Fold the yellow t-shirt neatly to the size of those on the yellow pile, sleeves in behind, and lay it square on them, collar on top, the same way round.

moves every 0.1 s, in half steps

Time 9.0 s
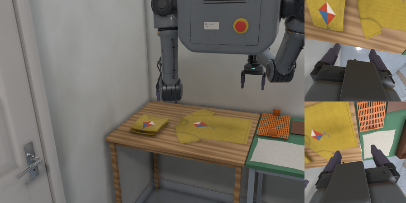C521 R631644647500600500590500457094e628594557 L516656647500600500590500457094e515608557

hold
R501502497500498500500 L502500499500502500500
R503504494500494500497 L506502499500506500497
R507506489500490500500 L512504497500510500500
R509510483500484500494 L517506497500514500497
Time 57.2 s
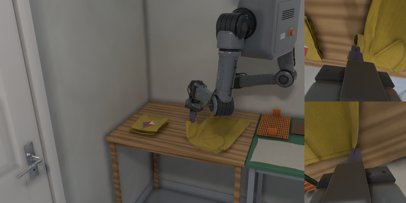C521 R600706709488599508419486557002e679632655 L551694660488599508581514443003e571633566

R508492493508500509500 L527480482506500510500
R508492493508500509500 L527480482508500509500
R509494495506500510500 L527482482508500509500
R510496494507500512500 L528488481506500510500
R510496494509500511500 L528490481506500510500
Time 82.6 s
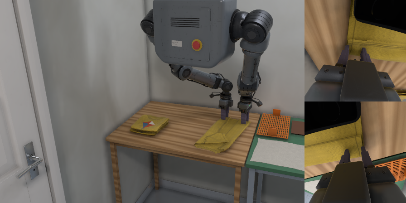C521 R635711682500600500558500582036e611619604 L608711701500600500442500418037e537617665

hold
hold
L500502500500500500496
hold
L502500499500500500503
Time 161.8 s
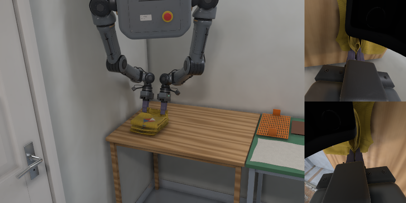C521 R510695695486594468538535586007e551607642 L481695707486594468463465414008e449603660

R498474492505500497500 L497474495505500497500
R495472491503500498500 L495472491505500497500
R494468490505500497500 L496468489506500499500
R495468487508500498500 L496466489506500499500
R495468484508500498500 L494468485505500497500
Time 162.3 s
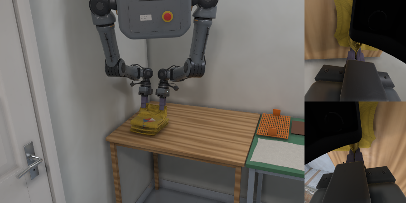C521 R508687692488596474538529588007e551607633 L480687705488596474462471412008e448606649

R493468483505500497500 L493468483507500496500
R490468483505500497500 L492468482508500498500
R489470481507500496500 L491470480506500499500
R491470480507500496500 L490472478505500497500
R490470478505500497500 L490470478507500496500
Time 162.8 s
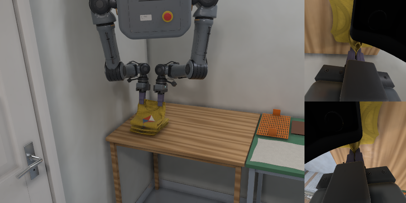C521 R506678687491598480539522589007e552607624 L478678699491598480461478411008e450608636

R489472477506500499500 L489470477508500498500
R490472476508500498500 L488472475506500499500
R489472474507500496500 L489472474505500497500
R487470473505500497500 L488472475505500497500
R486472471505500497500 L487472473506500499500
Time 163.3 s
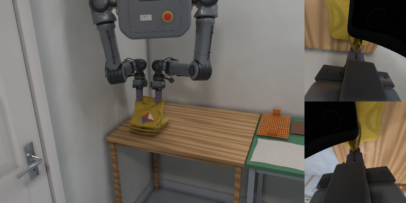C521 R503671681494599486540515590007e556607617 L475671693494599486460484409008e453607622

R486474471507500496500 L487472470508500498500
R487476470508500498500 L487474470507500496500
R486476469506500499500 L486478471505500497500
R486478469505500497500 L486480471506500499500e508488458
R485480470 L485478470506500499500e505486458
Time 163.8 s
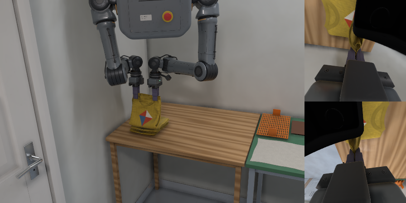C521 R499663672496600492540509591007e562606614 L471663685497600492460491409008e454604609

R486480471503500498500 L485480467505500497500e493486453
R484480468505500497500 L485482467503500498500e482486453
R485484467505498497500 L484484468503500498500
R485488467504498500500 L484486468505500497500
R485492467503500498500 L485492467
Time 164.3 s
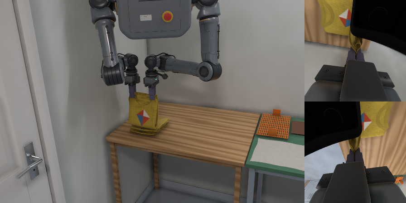C521 R495658662499600497540503592007e567607615 L466658675499600497460497408008e451600596

R483496466503500498500 L485498467504500500500
R485500470 L485500470
R485502470 L485500470502500499500
R487502473 L488502472
R490504478 L489504477
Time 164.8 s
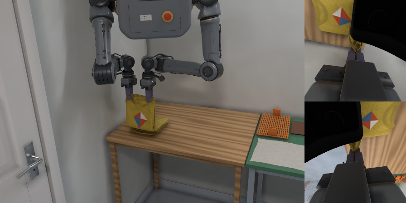C521 R490658654500600499540501592007e569607617 L462658666500600499460499408008e442596588

R492504482502500499500e500500507 L491504480
R493504483 L493504483502500499500
R493502488 L493504488
R495502491 L495502491
hold
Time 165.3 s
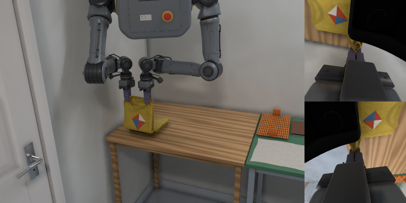C521 R488658650500600500540500592007e569607619 L460659662500600500460500408008e434594586

hold
hold
R500500500
L500500500
hold
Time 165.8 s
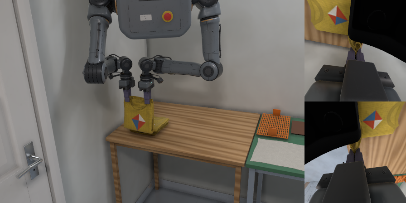C521 R488659649500600500540500592007e569607619 L460659662500600500460500408008e434594586

hold
R501502502 L501502502
R502504503 L502504503
R504508507 L502508508
R505510509498500501500 L503510510498500501500
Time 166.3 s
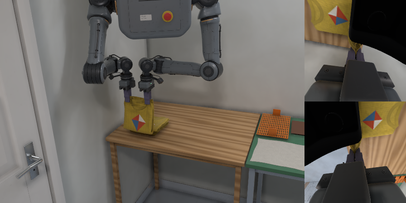C521 R489660650500600500540500592007e570607620 L460660663500600500460500408008e432595587

R506510510 L504510511
R507510512498500501500 L508510514498500501500
R507510517498500501500 L507510517498500501500
R509510520498500501500 L511510519497500499500
R510510522497500502500 L510510522497500502500
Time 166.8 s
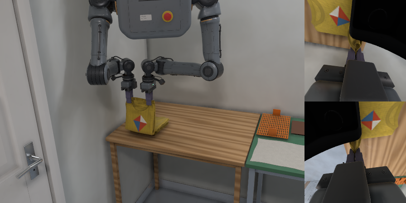C521 R491662654499600498540503592007e570607619 L462662666499600498460498408008e437598592

R511508523497500502500 L511506523497500502500
R511506523497500502500 L511504526497500502500
R512504525497500502500 L512504525497500502500
R512504528497500502500 L512504528497500502500
R512504528496500500500 L511506526
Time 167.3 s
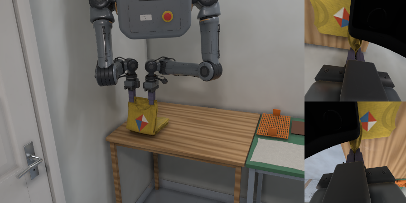C521 R494664661497600493540507591007e567607615 L466664674497600493460493409008e445602599

R512506525 L512506525498500501500
R511508523498500501500 L510508524497500502500
R512510525497500502500 L512510525497500502500
R511512523497500502500 L512510525497500502500
R510512524497500502500 L511512523497500502500
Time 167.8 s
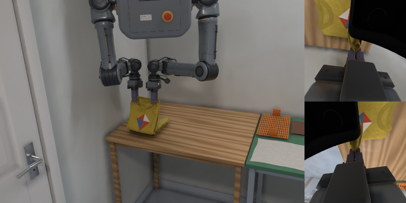C521 R497667668495599490540511591007e562606614 L469667681495599490460489409008e448604608

R512514525497500502500 L511514523496500500500
R511516523496500500500 L509516523497500502500
R510516522496500500500 L510516522497500502500
R508516521497500502500 L509516523497500502500
R510516522497500502500 L510518522497500502500
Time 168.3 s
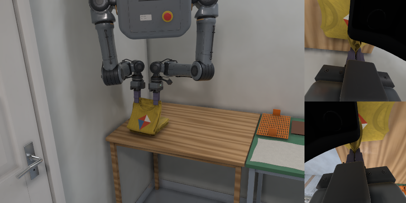C521 R500672674494599486539516591007e558607616 L472671687494599486460485409008e448607617

R510516522497500502500 L509518520495500503500
R509518520497500502500 L509518520494500501500
R509520520497500502500 L511520519496500500500
R509520520495500503500 L509520520497500502500
R508520518 L507520519497500502500
